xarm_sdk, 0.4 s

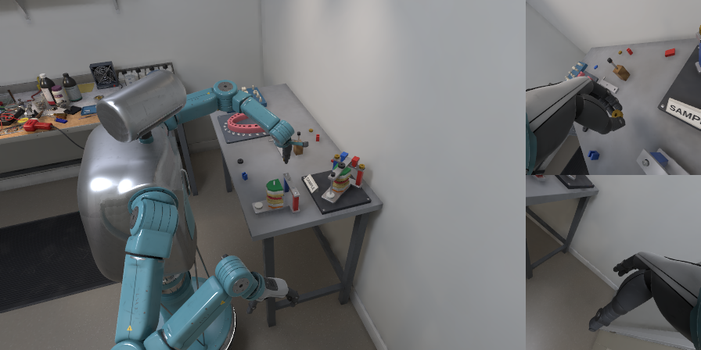R 318 -395 111, -9 0 -100, 100 0 -9, 96, tips 15 -12 123, 21 106 124, 4 106 125. L 566 190 125, 0 0 -100, -34 -94 0, 14, tips 15 -32 125, 24 -59 125, 6 -62 125. Base. Camera 200 -837 963, 19 74 -65, 96 -28 -4
right.set_servo_cartesian([317.7, -395.2, 111.4, -174.9, -0.1, 90.0])
right.set_gripper_position(850)
right.move_thumb(15.0, -12.0, 123.1)
right.move_index(21.2, 105.6, 124.3)
right.move_middle(4.0, 106.3, 125.3)
left.set_servo_cartesian([566.4, 190.5, 125.0, 179.9, -0.3, -19.6])
left.set_gripper_position(120)
left.move_thumb(15.4, -32.2, 124.5)
left.move_index(24.3, -59.4, 125.5)
left.move_middle(6.4, -62.1, 125.3)
base.move(0.0, 0.0, 0.0)

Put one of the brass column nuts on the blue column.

right.set_servo_cartesian([317.7, -394.9, 111.5, -174.9, -0.1, 90.1])
left.set_servo_cartesian([542.9, 119.4, 133.7, 179.9, 0.1, -7.3])
left.set_gripper_position(3)
left.move_thumb(16.2, -45.3, 121.1)
left.move_index(22.8, -52.8, 123.4)
left.move_middle(6.2, -55.7, 123.0)
base.move(0.1, 0.1, 0.0)
